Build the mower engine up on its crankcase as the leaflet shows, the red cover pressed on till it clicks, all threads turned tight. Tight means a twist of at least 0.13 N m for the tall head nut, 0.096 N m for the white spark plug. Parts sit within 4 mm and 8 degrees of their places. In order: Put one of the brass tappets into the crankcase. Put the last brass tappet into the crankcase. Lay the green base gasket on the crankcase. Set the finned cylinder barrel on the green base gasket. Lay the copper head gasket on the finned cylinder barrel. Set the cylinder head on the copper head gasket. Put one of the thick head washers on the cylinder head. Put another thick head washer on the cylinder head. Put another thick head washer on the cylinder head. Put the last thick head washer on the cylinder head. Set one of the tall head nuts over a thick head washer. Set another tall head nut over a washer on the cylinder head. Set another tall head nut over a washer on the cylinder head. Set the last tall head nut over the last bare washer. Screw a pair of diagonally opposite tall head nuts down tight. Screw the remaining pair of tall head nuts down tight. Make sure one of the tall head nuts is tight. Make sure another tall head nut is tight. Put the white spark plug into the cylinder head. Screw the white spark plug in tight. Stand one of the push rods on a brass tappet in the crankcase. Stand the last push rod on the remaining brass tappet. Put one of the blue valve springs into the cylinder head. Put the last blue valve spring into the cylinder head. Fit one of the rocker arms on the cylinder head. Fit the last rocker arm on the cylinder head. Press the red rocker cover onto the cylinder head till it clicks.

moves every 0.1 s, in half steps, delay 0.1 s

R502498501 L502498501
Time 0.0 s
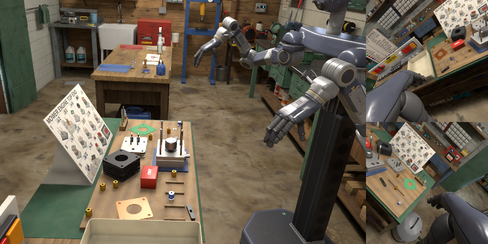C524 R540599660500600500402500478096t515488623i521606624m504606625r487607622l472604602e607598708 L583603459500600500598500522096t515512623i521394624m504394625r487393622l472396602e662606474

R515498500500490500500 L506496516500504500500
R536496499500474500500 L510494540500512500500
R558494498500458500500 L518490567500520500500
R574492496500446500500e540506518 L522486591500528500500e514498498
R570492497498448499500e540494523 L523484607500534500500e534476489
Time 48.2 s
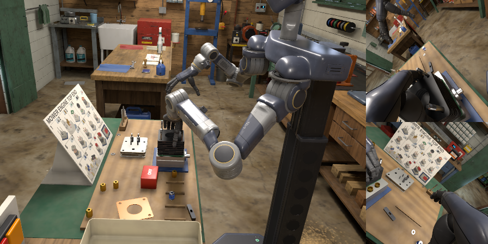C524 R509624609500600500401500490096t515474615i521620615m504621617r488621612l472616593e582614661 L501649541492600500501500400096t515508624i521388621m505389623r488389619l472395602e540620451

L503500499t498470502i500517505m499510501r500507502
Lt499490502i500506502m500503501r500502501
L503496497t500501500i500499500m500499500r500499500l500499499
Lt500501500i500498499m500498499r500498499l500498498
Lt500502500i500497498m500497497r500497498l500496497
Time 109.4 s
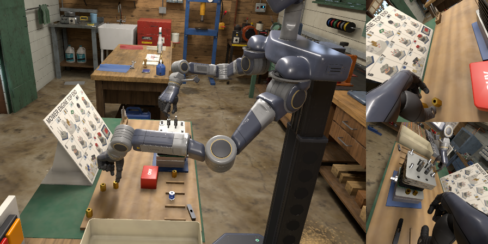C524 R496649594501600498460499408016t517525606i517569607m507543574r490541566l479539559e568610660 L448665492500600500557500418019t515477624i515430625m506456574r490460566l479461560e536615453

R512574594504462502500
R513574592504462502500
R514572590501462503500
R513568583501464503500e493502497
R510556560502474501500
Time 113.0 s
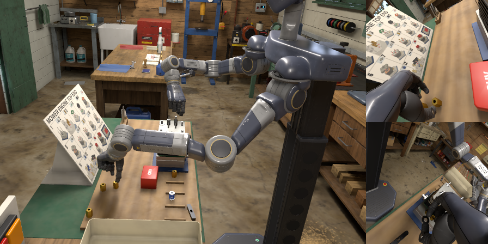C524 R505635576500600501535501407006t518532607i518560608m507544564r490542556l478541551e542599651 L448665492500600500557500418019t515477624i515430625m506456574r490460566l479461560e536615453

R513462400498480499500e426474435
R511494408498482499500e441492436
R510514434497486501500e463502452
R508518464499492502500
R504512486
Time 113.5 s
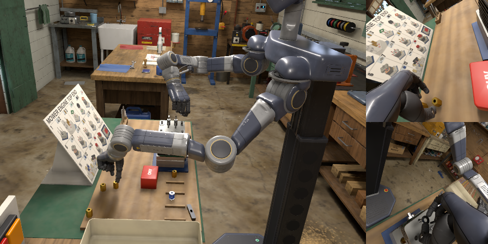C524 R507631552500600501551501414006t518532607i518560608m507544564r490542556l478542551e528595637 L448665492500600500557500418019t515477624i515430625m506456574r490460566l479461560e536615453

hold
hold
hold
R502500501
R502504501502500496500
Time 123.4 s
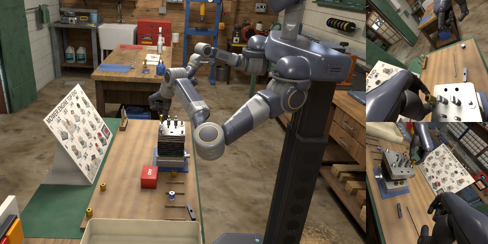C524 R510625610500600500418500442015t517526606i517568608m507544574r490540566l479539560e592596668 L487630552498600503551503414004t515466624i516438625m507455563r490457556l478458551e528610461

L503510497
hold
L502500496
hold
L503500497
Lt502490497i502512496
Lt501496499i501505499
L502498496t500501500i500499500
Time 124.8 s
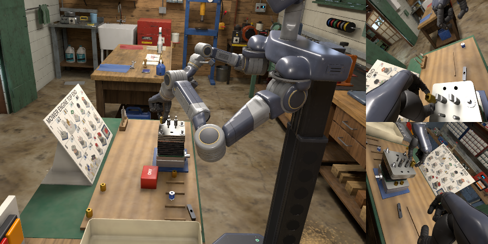C524 R510625610500600500418500442015t517526606i517568608m507544574r490540566l479539560e592596668 L487631551498600503551503414012t515471624i516433625m507455563r490457557l478459551e528611461

Lr500502506l500501503
Lm500500506r500500504l501501505
Rt500500501i500500501 Lm500500502r500500503l501500503
Rt501496507i499506508 Lm499500502r500500502l500500503
Rt501484516i498519516 Lm499500502r500500502l500500502
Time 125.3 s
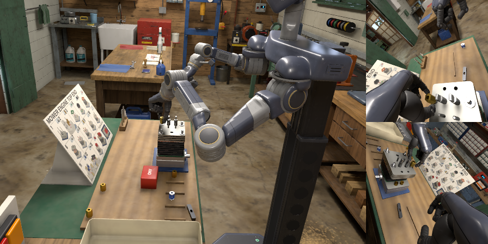C524 R510625610500600500418500442016t517525607i517569609m507544574r490540566l479539560e592596668 L487631551498600503551503414014t515473624i516433626m507456570r490459562l478460557e528611461

Rt499471516i498531514 Lr500500502
Rt498469508i500525506 Li499500500m500500502r500500502
Ri501515498 Lm500500502l501500501
Rt498491498 Lm500500502r500500501
Ri500503499 Ll500501501
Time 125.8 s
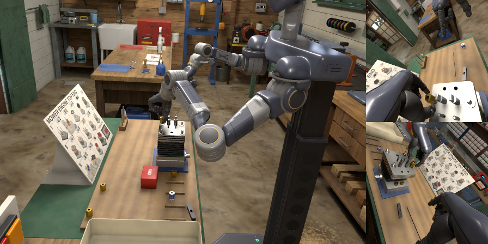C524 R510625610500600500418500442069t516489623i515603625m507544574r490540566l479539560e592596668 L487631552498600503551503414013t515473624i515433626m506457573r490459565l479460559e528611461

Ll500501501
hold
hold
Rt500502501i500499500 L503494497
Rt500515502i500491502 L503472497
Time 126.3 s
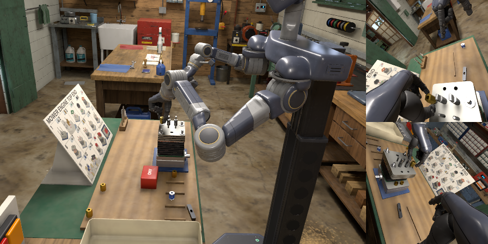C524 R510625610500600500418500442069t515489623i515602625m507544574r490540566l479539560e592596668 L487630551498600503551503414014t515473624i515433626m506457574r490459566l478461560e528611461

R503496499t500517501i500488501 L500452496
Ri500491500 L490452478498494499500
Rt500509500i500494499 L480464453498488499500t500501501
R502498496t500514500i500492499 L462488423497482497500
Rt500514500i500490500 L452514403497478497500t500501500i500499500e526502457
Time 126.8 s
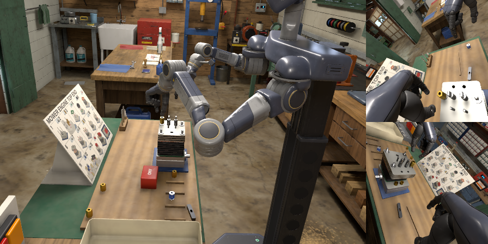C524 R510625610500600500418500442036t515514625i515585625m507544574r490540566l479539560e592596668 L480622539500600501560501420015t515474625i515432626m506457574r490459566l479461560e528606457

Rt500511500i500489500 L448530397498476499500
Rt500509500i500488500 L450536398498478499500
Rt500507500i500488500 L452540399498478499500
Rt500502499i500496499 L449540400499476502500t500501500e534518469
Rt500501500i499497500 L451540401499476502500e530514474
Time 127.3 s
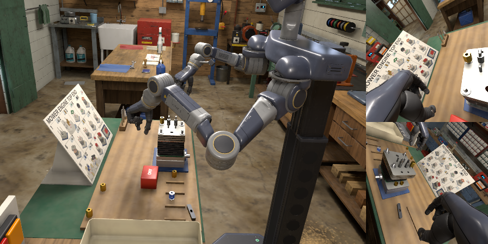C524 R510625609500600500418500442017t515525624i515570625m507544574r490540566l479539560e592596668 L467632514500600500575500434016t515475624i515432626m506457574r490459566l479461560e537611447

Rt500502499i500496499 L451540401500476500500i500499500e524512480
Rt501508498i501490498m500500498r500500498l500500498 L449540400500476500500e519510487
Rt500501500i500498500m499500500r500499500l501500500 L451542401499478502500e515508491
Rt500504500i500496500m500500499r500500499l501500499 L451542401499478502500e510504493
Rt500498501i500502501m500500501r500500501l500500501 L451540401499476502500t501501500e503502499
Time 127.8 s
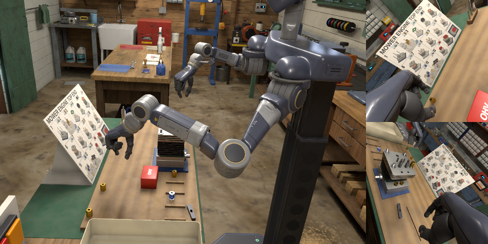C524 R510625609500600500418500442011t515529624i515565625m506544573r490540565l479539559e592596668 L452644486500600500588500452017t515475624i515431626m506456574r490459566l478461560e543613443

Rt500497501i500503501m500500501 L449538400499476502500e495496502
L450540402499476502500t500501500i500499500e489492506
L450538402499476502500e482488511
L454538409499478502500e475486515
L464538429499482502500
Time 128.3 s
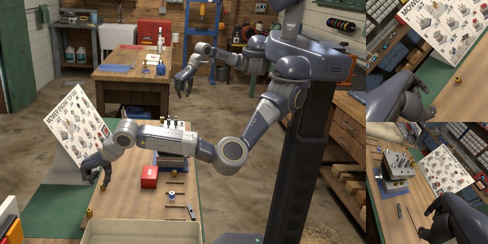C524 R510625609500600500418500442015t515526625i516568626m506544574r490540566l478539560e592596668 L438655459500600500596500473018t515476624i515430626m506456574r490459566l479461560e539611445

L476536452499488502500
L487536474
L496536494
L501522503
hold
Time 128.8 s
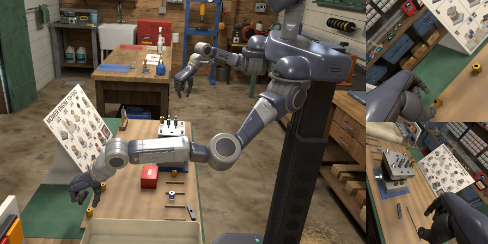C524 R510625609500600500418500442015t515526625i516568626m506544574r490540566l478539560e592596668 L434665453500600500597500478018t515476624i515430626m506456574r490459566l479461560e536611448

hold
L503498499
hold
L502506501500498500500
L504518502500494500500
L505528502500492500500
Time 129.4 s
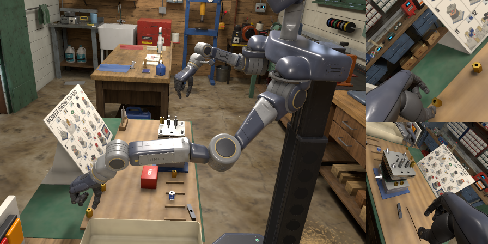C524 R510625609500600500418500442015t515526625i516568626m506544574r490540566l478539560e592596668 L434667453500600500598500480018t515476624i515430626m506456574r490459566l479461560e537612449

L505528502500492500500
L504522502t500495500i500506500
L503510499500498500500
Lt500495500i500506500
Lt500496500i500506500
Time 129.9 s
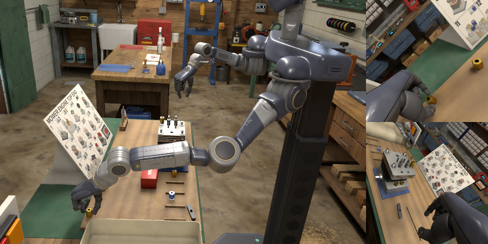C524 R510625609500600500418500442015t515526625i516568626m506544574r490540566l478539560e592596668 L434672453500600500599500484010t515471624i516436626m506456574r490459566l478461560e537614450

Lt500496500i500506500
Lt500496500i501507500
L502500501t500498500i500504499
Lt500493498i501509497m500500499r500500499l500500499
Lt501487496i502513495m500500497r500500497l501500497
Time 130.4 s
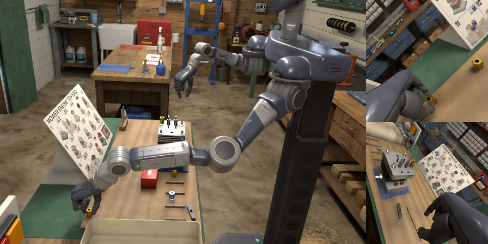C524 R510625609500600500418500442015t515526625i516568626m506544574r490540566l478539560e592596668 L434672453500600500599500484006t515469625i516441626m506456573r490459565l478461559e537614450

Lt502485495i503514495
L510488507m500500497r500500497l501499497
L521466521m500500497r500500497l501499497
L539452540m500500497e535510467
L561448563500502500500m500500497r500500497l500500498e547516464
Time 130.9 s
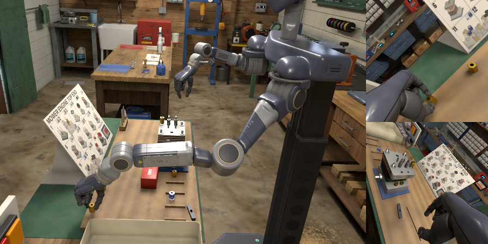C524 R510625609500600500418500442015t515526625i516568626m506544574r490540566l478539560e592596668 L438666458500600500599500484005t515468624i517441626m506456569r490460561l479460555e542616446

L576448579500504500500
L578450584m500500497r500499497l500500498
L578450584501502498500
L578450584501504498500m500500497l500499498
L578450584r499499499e512506497
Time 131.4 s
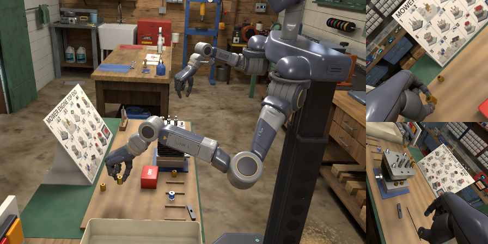C524 R510625609500600500418500442015t515526625i516568626m506544574r490540566l478539560e592596668 L460652480499600500598501481005t515468624i517441626m506456565r490459557l479460552e553622441

L580450585501502498500e503502499
L580450585501504498500m500499499r500499499l500499499e494500504
L579450587e482496510
L577450586e472492514
L578450584499504497500
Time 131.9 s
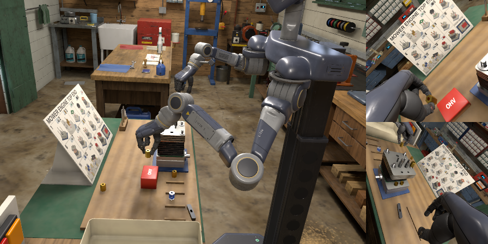C524 R510625609500600500418500442015t515526625i516568626m506544574r490540566l478539560e592596668 L481639503499600500598501479005t515468624i517441626m506455563r490458556l478458551e552622442

L578450584
L578448584501504498500
L577450581t503487496i501514495r499499500
L573454577e431462550
L559466564500502500500e437448537
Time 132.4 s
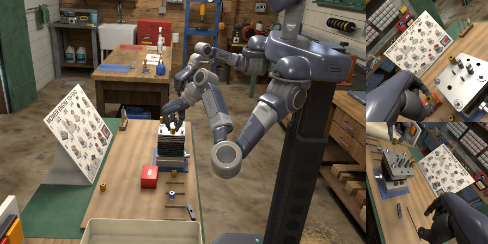C524 R510625609500600500418500442015t515526625i516568626m506544574r490540566l478539560e592596668 L502625525500600500597500477006t516469624i516441626m506455563r490457556l478458551e536616453

L541484545e456452519
L524498524501502498500e478470510
Le493486501
hold
L502498496
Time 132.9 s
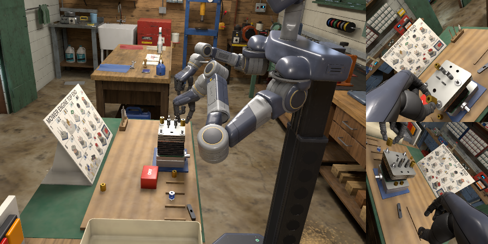C524 R510625609500600500418500442015t515526625i516568626m506544574r490540566l478539560e592596668 L508624532500600500597500476006t517469624i516441626m506455563r490457556l478458551e530609456

hold
L503502499
L503506497
L503508497499500502500
L503510497
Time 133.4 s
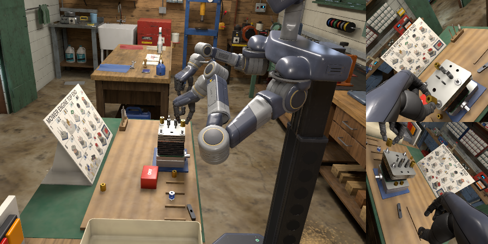C524 R510625610500600500418500442015t515526625i516568626m506544574r490540566l478539560e592596668 L508625532499600500597501476006t517469624i516441626m506455563r490457556l478458551e531610455

L502510496501502503500
L502510496
L502510496499500502500
L503510497t500486496
L503510499
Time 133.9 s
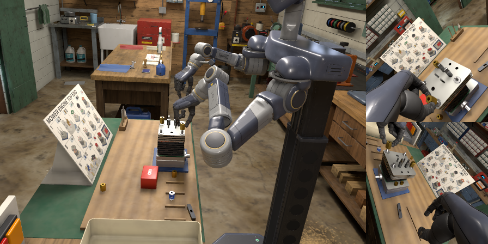C524 R510625609500600500418500442015t515526625i516568626m506544574r490540566l478539560e592596668 L508628531498600500597502475006t517469624i516441626m506455563r490457556l478458551e533612454

L503510499
L502510496
L502510496
L503508499
L503506499
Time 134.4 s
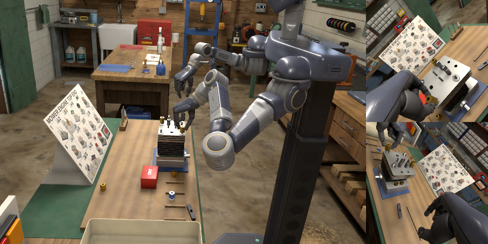C524 R510625609500600500418500442015t515526625i516568626m506544574r490540566l478539560e592596668 L508631531498600500597502475006t516468624i516441626m506455563r490457556l478458551e534614453

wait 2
Lt501492498i501509497
L503500499t500499500i500501500
Lt500501500i500499500
L502496496t500502500i500498500
L502474496t500503500i500497500
L499452497t500505500i499493500m500500502r500501501l500501501
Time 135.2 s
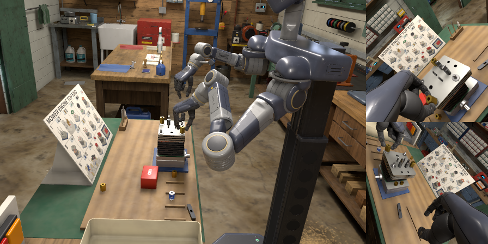C524 R510625609500600500418500442015t515526625i516568626m506544574r490540566l478539560e592596668 L508629531498600500597502475010t515471624i516438626m506455563r490457556l478458551e533613454

L480454486t500504500m500499504r500500503
L458472472t500501500i500497499m500500505r500502505l500501504e504480477
L433500454499498497500i500499499m500501506r500501503e522492462
L415526441500498496500t499500500r501503504l501501506
L407542438t500501500m500500502r500502504l501500503
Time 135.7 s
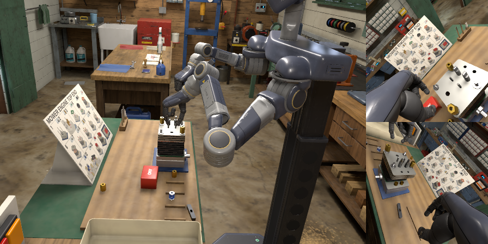C524 R510625610500600500418500442015t515526625i516568626m506544574r490540566l478539560e592596668 L493625522500600499597500476015t515474624i515432625m506456570r490459561l478460556e536610448

L409548439t500501500i500499500m500500502r500501503
L412552442501498503500m500500502r500500502l500500502e528516482
L414554443m500500502l500501502
L412554442m500500502r500499501
L412556442500498500500t500501500r500499501
